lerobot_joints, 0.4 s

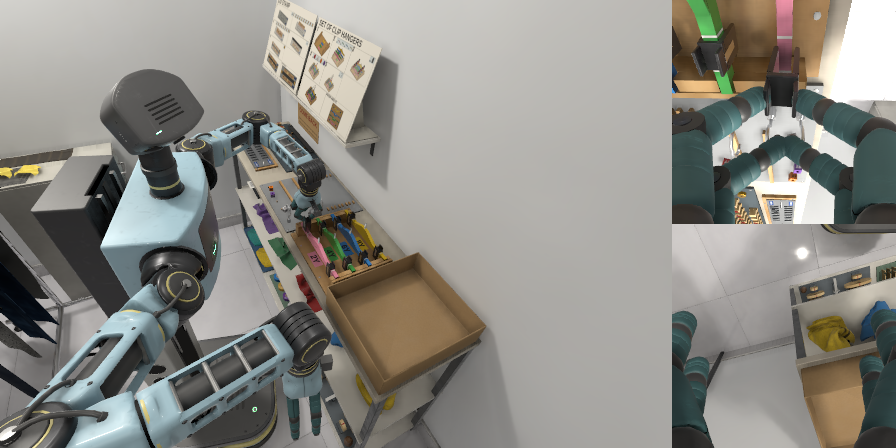R joints 47 117 -39 136 -69 85 117, 290 -375 215, 0 0 -100, 0 100 0, 112, tips 19 -66 131, 19 66 131, -19 66 131, -19 -66 131. L joints 85 58 -91 123 -99 103 -100, 383 248 122, -4 27 -96, -97 -26 -3, 13, tips 18 13 129, 19 -17 131, -19 -3 126, -19 5 127. Torso joints 683. Base. Camera 260 -618 874, 20 71 -67, 98 -20 7
{"right_j1.pos": 47.2, "right_j2.pos": 117.0, "right_j3.pos": -38.8, "right_j4.pos": 136.4, "right_j5.pos": -69.2, "right_j6.pos": 84.8, "right_j7.pos": 116.7, "right_grip.pos": 100, "right_thumb_x.pos": 18.6, "right_thumb_y.pos": -65.8, "right_thumb_z.pos": 131.2, "right_index_x.pos": 18.6, "right_index_y.pos": 65.7, "right_index_z.pos": 131.2, "right_middle_x.pos": -18.6, "right_middle_y.pos": 65.7, "right_middle_z.pos": 131.2, "right_ring_x.pos": -18.6, "right_ring_y.pos": -65.7, "right_ring_z.pos": 131.2, "left_j1.pos": 85.4, "left_j2.pos": 57.8, "left_j3.pos": -90.6, "left_j4.pos": 123.4, "left_j5.pos": -99.0, "left_j6.pos": 103.0, "left_j7.pos": -99.6, "left_grip.pos": 12, "left_thumb_x.pos": 17.6, "left_thumb_y.pos": 12.6, "left_thumb_z.pos": 129.0, "left_index_x.pos": 18.6, "left_index_y.pos": -16.7, "left_index_z.pos": 130.6, "left_middle_x.pos": -18.6, "left_middle_y.pos": -3.3, "left_middle_z.pos": 126.2, "left_ring_x.pos": -18.6, "left_ring_y.pos": 5.3, "left_ring_z.pos": 126.6, "t1.pos": 682.7, "forward.pos": 0.0, "left.pos": 0.0, "turn_left.pos": 0.0}

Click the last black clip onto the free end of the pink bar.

{"right_j1.pos": 47.2, "right_j2.pos": 117.0, "right_j3.pos": -38.8, "right_j4.pos": 136.4, "right_j5.pos": -69.2, "right_j6.pos": 84.8, "right_j7.pos": 116.8, "right_grip.pos": 100, "right_thumb_x.pos": 18.6, "right_thumb_y.pos": -65.8, "right_thumb_z.pos": 131.2, "right_index_x.pos": 18.6, "right_index_y.pos": 65.7, "right_index_z.pos": 131.2, "right_middle_x.pos": -18.6, "right_middle_y.pos": 65.7, "right_middle_z.pos": 131.2, "right_ring_x.pos": -18.6, "right_ring_y.pos": -65.7, "right_ring_z.pos": 131.2, "left_j1.pos": 83.8, "left_j2.pos": 57.2, "left_j3.pos": -94.3, "left_j4.pos": 123.9, "left_j5.pos": -103.9, "left_j6.pos": 99.8, "left_j7.pos": -98.2, "left_grip.pos": 0, "left_thumb_x.pos": 18.8, "left_thumb_y.pos": -25.1, "left_thumb_z.pos": 100.2, "left_index_x.pos": 18.6, "left_index_y.pos": 36.3, "left_index_z.pos": 70.7, "left_middle_x.pos": -18.6, "left_middle_y.pos": 37.5, "left_middle_z.pos": 79.2, "left_ring_x.pos": -18.6, "left_ring_y.pos": -35.7, "left_ring_z.pos": 79.6, "t1.pos": 682.7, "forward.pos": -0.1, "left.pos": 0.2, "turn_left.pos": 0.0}
